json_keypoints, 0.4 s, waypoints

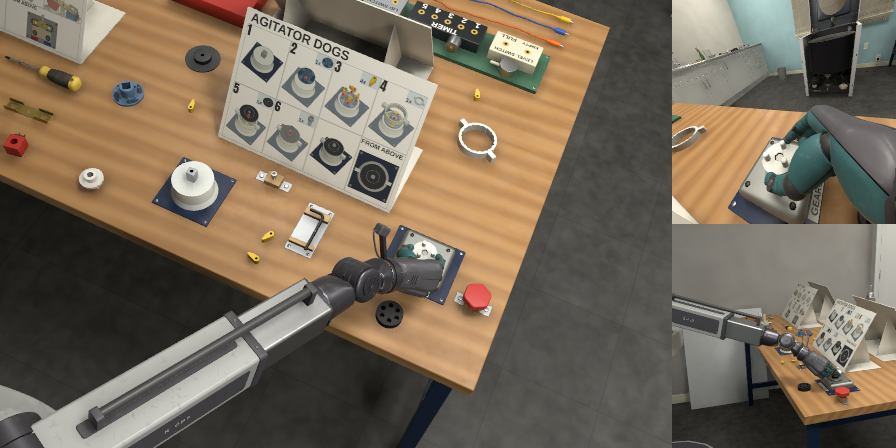R 808 -198 65, 73 24 -64, 29 -96 -3, 23, tips 15 14 122, 15 73 123, 7 33 70, -8 28 64, -17 31 56. Camera 64 -391 1377, 45 25 -86, 58 -81 7
{"arm": {"points": [720.5, -227.3, 141.3, 801.7, -177.4, 65.3, 814.5, -218.7, 64.0], "thumb": [15.1, 14.4, 122.3], "index": [15.1, 72.8, 122.9], "middle": [7.1, 32.7, 69.9], "ring": [-7.6, 28.3, 63.7], "little": [-16.8, 31.0, 56.2]}}

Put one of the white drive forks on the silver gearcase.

{"arm": {"points": [721.2, -227.3, 141.7, 802.3, -177.2, 65.6, 815.1, -218.7, 64.4], "thumb": [15.1, 13.3, 122.2], "index": [15.0, 73.9, 122.9], "middle": [7.0, 32.3, 70.6], "ring": [-8.5, 28.3, 63.7], "little": [-16.5, 31.1, 57.5]}}
